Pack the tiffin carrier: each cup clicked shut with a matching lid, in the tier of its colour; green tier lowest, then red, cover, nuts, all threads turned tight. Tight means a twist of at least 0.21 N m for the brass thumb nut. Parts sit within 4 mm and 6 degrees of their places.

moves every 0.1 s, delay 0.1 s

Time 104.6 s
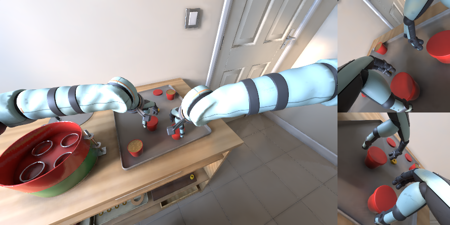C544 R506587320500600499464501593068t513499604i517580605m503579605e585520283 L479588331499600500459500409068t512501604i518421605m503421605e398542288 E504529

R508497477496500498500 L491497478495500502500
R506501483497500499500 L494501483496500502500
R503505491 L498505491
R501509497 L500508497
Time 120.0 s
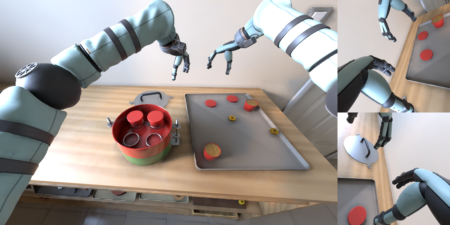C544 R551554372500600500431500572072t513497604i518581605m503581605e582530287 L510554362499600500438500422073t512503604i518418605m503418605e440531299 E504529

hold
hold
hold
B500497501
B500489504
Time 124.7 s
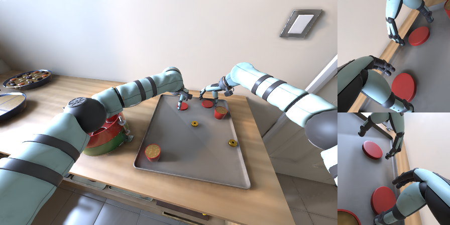C544 R550597372500600500428500569072t513497604i518581605m503581605e589553287 L516597368500600500452500412073t512503604i518418605m503418605e445552301 E504529

hold
hold
R500503498t500505500i500495500m500495500 L500502498t500494500i500505500m500505500
R500508498 L500507498
R499509498t500505500i500495500m500495500 L499509499t500495500i500505500m500505500
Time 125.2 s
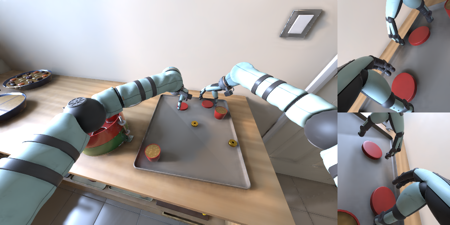C544 R550598372500600500428500569069t513498605i518580605m503580605e589553287 L516597368500600500452500412070t512502604i518419605m503419605e445553301 E504529

R499508498t500505500i500495500m500495500 L499508499t500495500i500505500m500505500
R499504498t500505500i500495500m500495500 L499504498t500495500i500505500m500505500
Rt500505500i500495500m500495500 Lt500495500i500505500m500505500
Rt500501500i500499500m500495500 Lt501500500i500501500
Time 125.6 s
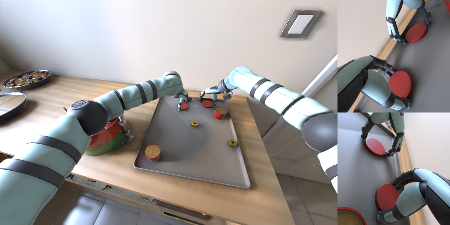C543 R550601372500600500428499569058t513504605i518574605m503575605e589555287 L516601368501600500452501412058t512496604i518426605m503424605e446555302 E504529

Rt500499500m500495500 Lt500501500m500505500
Rt500501500i500499500m500500501 L500501499m500505500
Rt501508500i500495500m500499500
Rt501516500i500491500m500497500 Lt500496500i500502500m500500501
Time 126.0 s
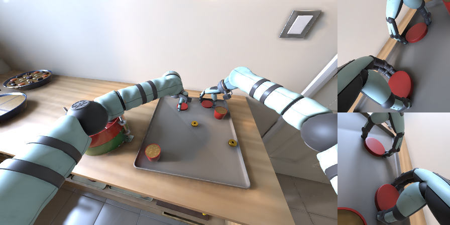C543 R549601372500600501428499569056t512504604i518573605m503573605e589555287 L516601369501600500452501412057t512496604i518426605m503427605e446555302 E504529

R500500498t501519499i500489500m500495500 L499500498t501489500i500506500m500502500
R500490498500504500500 L498492495500504500500t501483499i499510500m500504500
R501478496500508500500i500489499m500493499 L496483490500508500500t501482499i499511500m500506500
R503467489500512500500i499488499 L489478477500513500500i499513499m501507499e474489501
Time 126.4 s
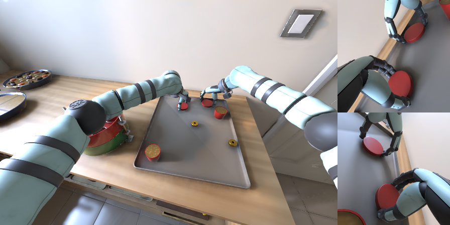C544 R550598371500600500431500572053t513507605i518572606m503573605e590554286 L515599367500600500448501414054t513493604i518427605m503427605e445554301 E504529

R505462480500516500500 L482480463500516500500t501483498
R509466469500517500500 L479483456500517500500m501507499
R512473463500517500500e531472474 L478486455499517500500
R514481462499517500500 L479488455498517501500
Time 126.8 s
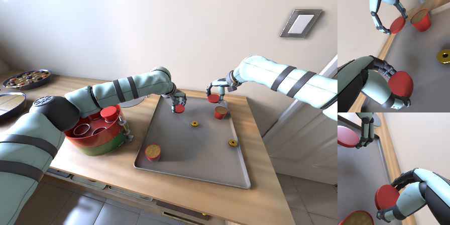C544 R553584362500600501449499586053t513506605i518571605m503572605e601543280 L509591352501600502430502429053t513494604i518428605m503428605e429550301 E504529

R513488465499516500500 L479488455499517501500
R509499476499513500500 L479488454499518500500
R503508489499509500500 L478488454498518500500
R500508496499505500500 L478488455498517500500
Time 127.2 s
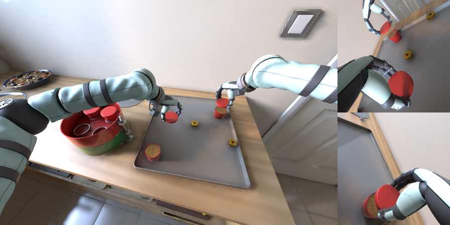C543 R558582350500600501469499595053t513506605i517571605m503572605e611535270 L499587333500600501414501449053t513494604i518428605m503428605e412549296 E504529

L478488455499517500500
L478487454499518500500
R500498499 L479487454499518501500
L480490457499517501500
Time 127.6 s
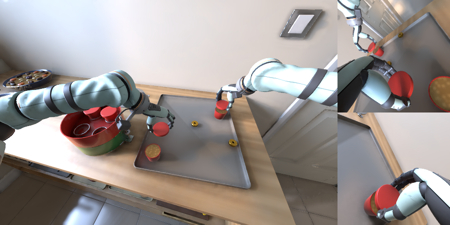C544 R558584349500600500472500596053t513506605i517571605m503572605e612535269 L490582313501600501404501473053t513494604i518428605m503428605e399546289 E504529

L483495462499516500500
L489504475499514500500
L494512488499510500500
L498509496499505500500
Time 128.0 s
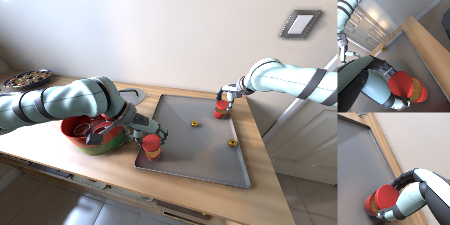C543 R558584350500600500472500596053t513506605i517571605m503572605e612535270 L484582300500600501400501494053t513494604i518428605m503428605e391546283 E504529

L500502498499502501500
hold
Rt500517498i500489499m501494499
hold
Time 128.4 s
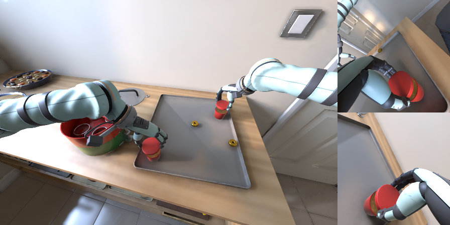C544 R558584350500600500472500596053t513506605i518571605m503572605e612535269 L484584299500600500400500498053t513494604i518428605m503428605e391547283 E504529

hold
R500499499 L500499500
L501500500
R500499499
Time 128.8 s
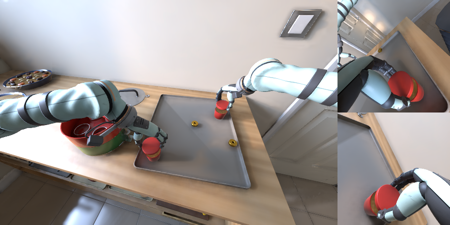C544 R558584350500600500472500596053t512506604i518571605m503572605e612535269 L484584300500600500400500497053t513494604i518428605m503428605e391548283 E504529

hold
hold
R500504499500500503500 L500504499498500498500
R501510499500500506500 L500510499496500497500
R501513500 L500512499
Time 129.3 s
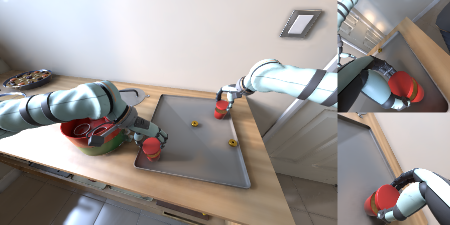C543 R558585350498600500472499596053t512506604i518571605m503572605e612536269 L484585300501600499400501497053t513494604i518428605m503428605e391549283 E504529

R500511499 L500510499
R499509498 L500509499
R500508499 L500508499
L500504498
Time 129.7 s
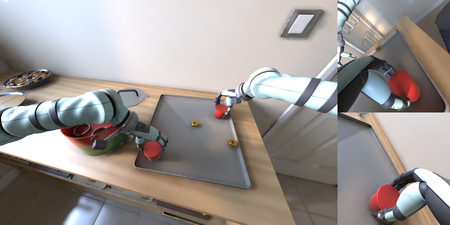C544 R558590350495600500472498596053t512506604i518571605m503572605e613539269 L484590300502600496400502497053t513494604i518428605m503428605e390552282 E504529

R500500499
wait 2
Rt501513500i499492500m500496500 Lt500486500i500508500m500505500
Rt500504500i500497500m500499500 Lt500495500i500503500m500502500
Rt500499500i500501500m500501500 Lt500501500i500499500m500499500
Rt500499500i500501500m500501500 Lt500501500i500499500m500499500
Rt500499500i500502500m500502500 Lt500502500i500498500m500498500
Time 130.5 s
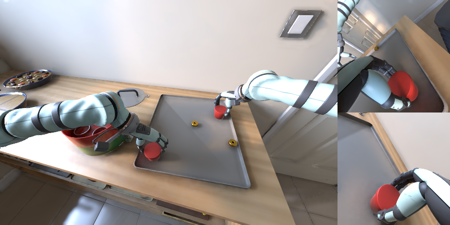C543 R558592350495600500472498596056t512504604i518572605m503573605e613540269 L484591300502600496400502497056t512496604i518427605m503427605e390553283 E504529

Rt500498500i500502500m500503500 Lt500502500i500498500m500497500
Rt500495500i500506500m500505500 Lt500505500i500495500m500494500
Ri500506500m500505500 Li500495500
Rt501497500
hold
